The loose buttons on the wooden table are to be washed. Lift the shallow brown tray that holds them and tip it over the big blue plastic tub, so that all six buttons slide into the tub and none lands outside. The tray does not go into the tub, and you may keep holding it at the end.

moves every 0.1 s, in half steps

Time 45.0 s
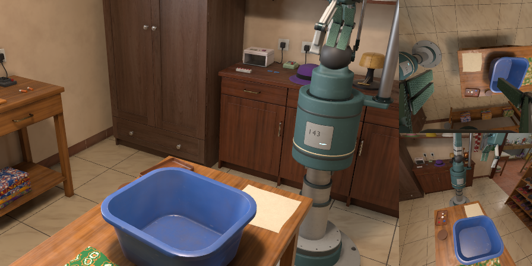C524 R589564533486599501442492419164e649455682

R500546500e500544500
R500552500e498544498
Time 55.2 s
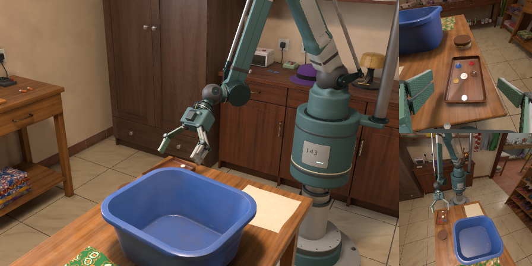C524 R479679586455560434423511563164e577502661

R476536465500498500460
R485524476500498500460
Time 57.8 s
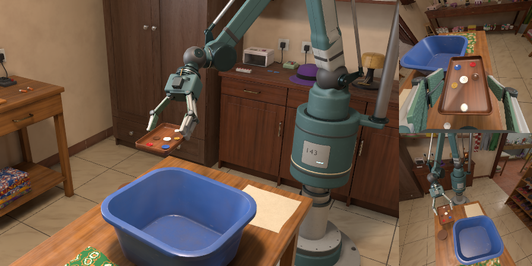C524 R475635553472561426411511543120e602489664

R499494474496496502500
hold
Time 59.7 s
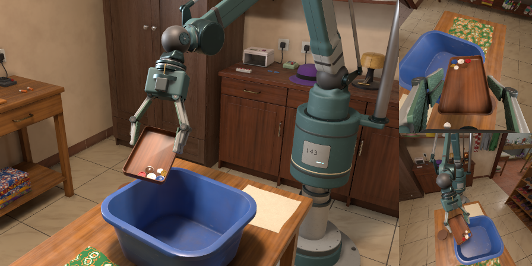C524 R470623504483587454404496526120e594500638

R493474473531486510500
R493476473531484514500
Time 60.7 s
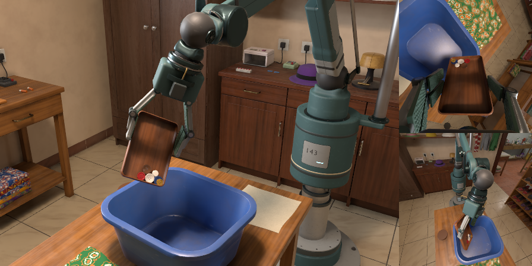C524 R471613488461592496409461484120e596510617

R521494478519480528500
R522496480517482528500
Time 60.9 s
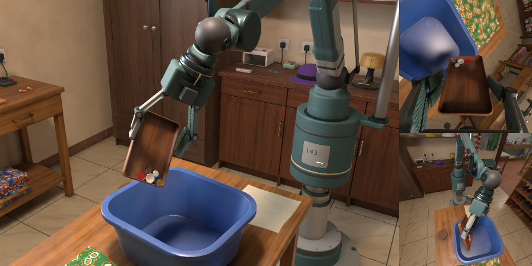C524 R473612486454589499414455476120e599509615

R524498483515480528500
R526500485515480528500
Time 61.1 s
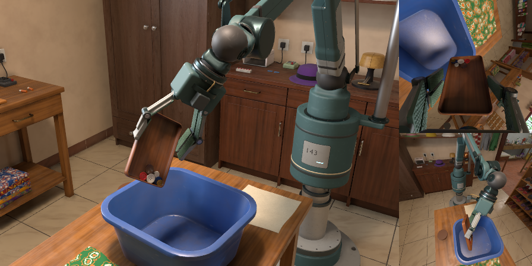C524 R476612484443582500423446465120e603508614

R528500487513480530500
R527502489511480529500
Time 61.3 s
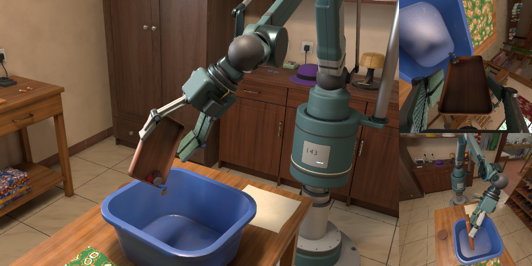C524 R478612483436577500431442458120e607506614

R529504491511478527500
R529506491511478527500
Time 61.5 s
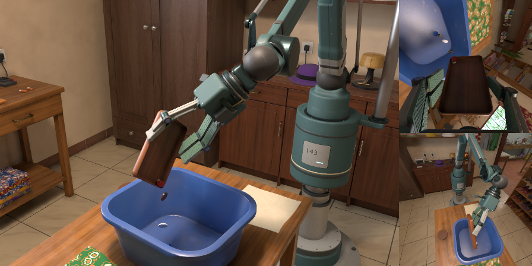C524 R482613481426567496444435448120e610505615

R529506495511480527500
R528508497509482527500
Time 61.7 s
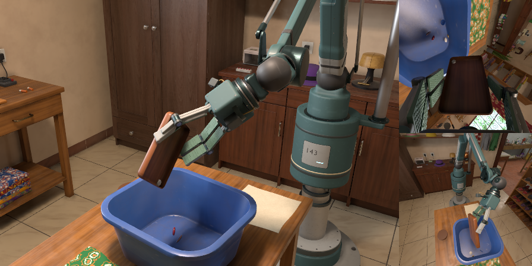C524 R485613481419558492457432441120e613504615

R528510497509482527500
R526512499511482529500
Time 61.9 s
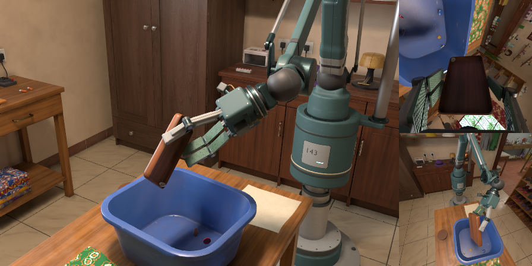C524 R488614480414549488469430436120e615503615

R526514499511482529500
R528516497511482529500
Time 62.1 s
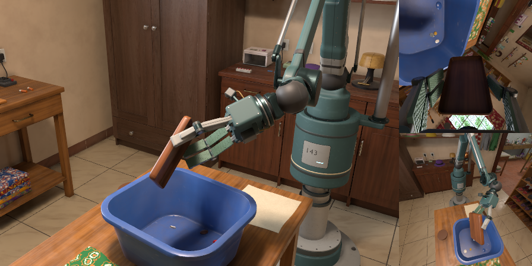C524 R492616480410539483483430431120e616503614

R526516499511486529500
R522514499509488525500
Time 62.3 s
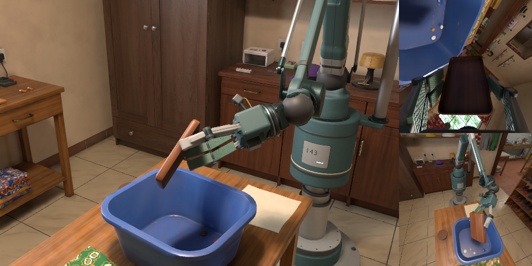C524 R494618480407529478495431428120e617505612

R518512500508492519500
R508508501505496509500
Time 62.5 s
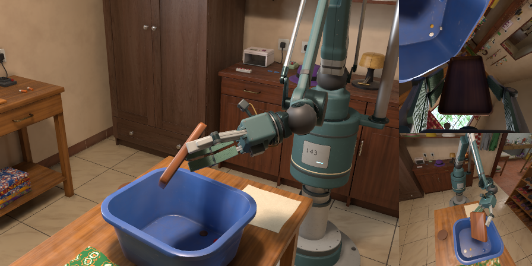C524 R497619480405522476504433426120e617506610

hold
R498500500
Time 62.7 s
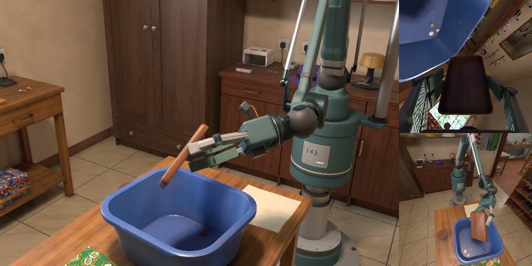C524 R497619480405521476505434425120e617506610

R502498500500500500500
hold
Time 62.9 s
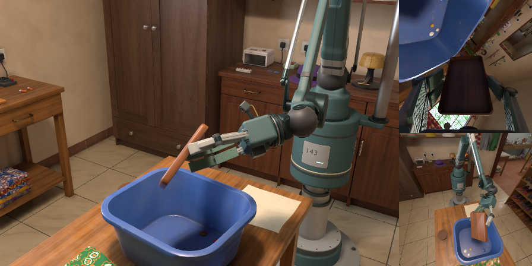C524 R497619480405522476504434425120e617506610

hold
R500498500497502492500
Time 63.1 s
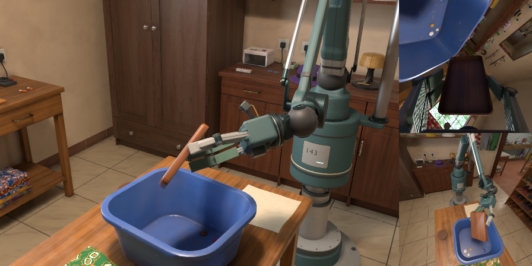C524 R497619480405521475505434425120e617506610

R500494500494504483500
R504490504491506473500
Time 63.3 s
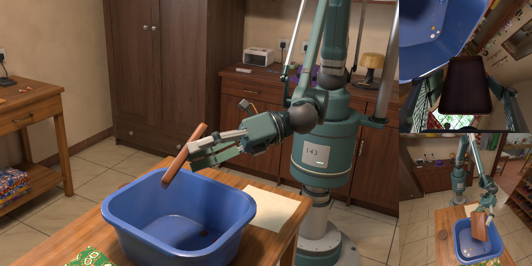C524 R497619480406526477499432427120e617505612

R507490509487508468500
R511488513488508466500
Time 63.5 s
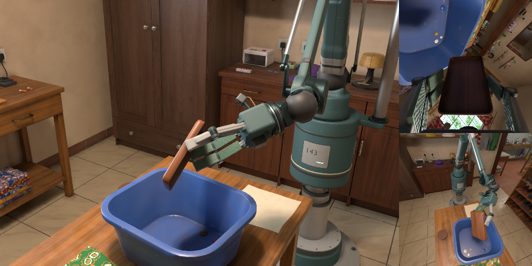C524 R498618481410537478488429430120e619502616

R512488515488508466500
R516486520486506466500
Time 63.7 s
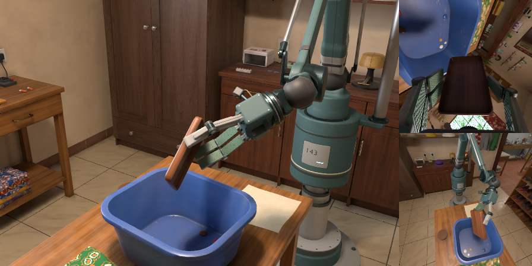C524 R499616483414547479476429434120e620499621

R517488524484506468500
R519490530484508468500
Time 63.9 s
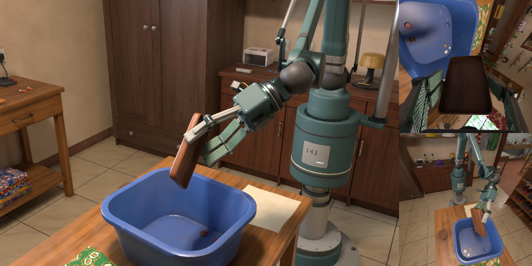C524 R501615484419555479468428438120e621496626

R522492533486508466500
R522492535486508466500
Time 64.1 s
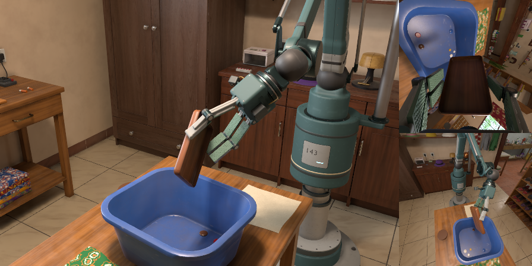C524 R504614489428565478454430445120e622493632

R522492537484508468500
R524494539484508468500
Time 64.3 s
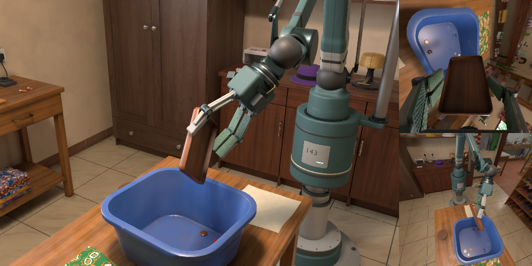C524 R506613493435572475444433451120e623490638

R526496541484508468500
R526500541482508468500
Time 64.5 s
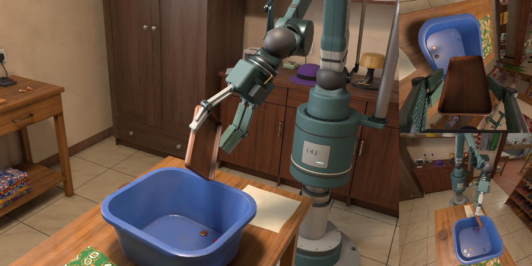C524 R509613497444578473435437457120e625488643

R525502543482508468500
R525504545481508470500
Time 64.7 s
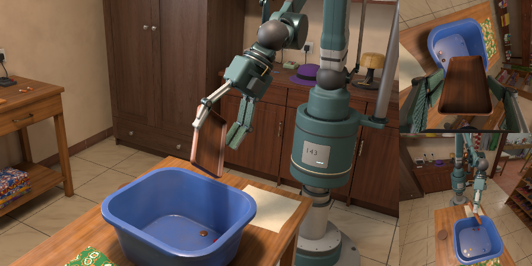C524 R512613502452582468426443464120e626486649

R525506545481508470500
R525508543481508470500
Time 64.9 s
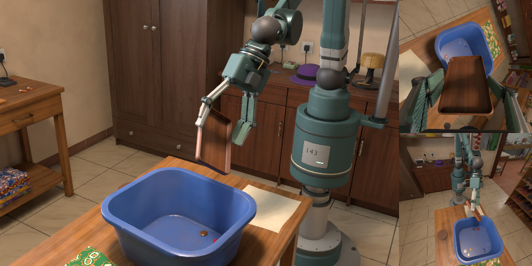C524 R515614507460584463419449471120e627485654

R521512543482508468500
R521514543479508469500
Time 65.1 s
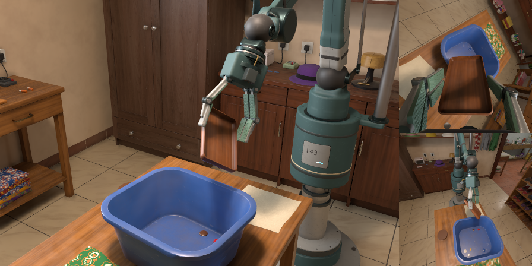C524 R518615512469585458413457478120e628483659

R521516543479508469500
R522518541479508469500
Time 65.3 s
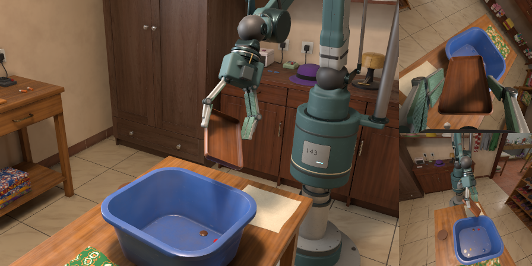C524 R520616516477584451407465484120e629483663

R518522538479508469500
R516522536479508471500
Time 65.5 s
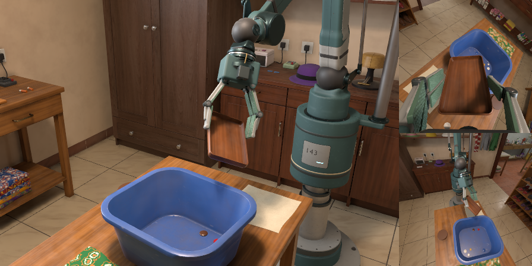C524 R522619520485582444404475490120e629482665

R514522536479508471500
R511522531477508471500
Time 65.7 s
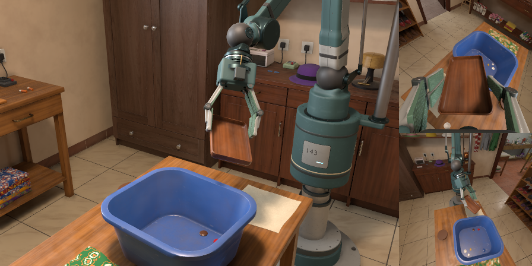C524 R524621524491578437401485495120e628482667

R507520527477508473500
R506518521477506473500
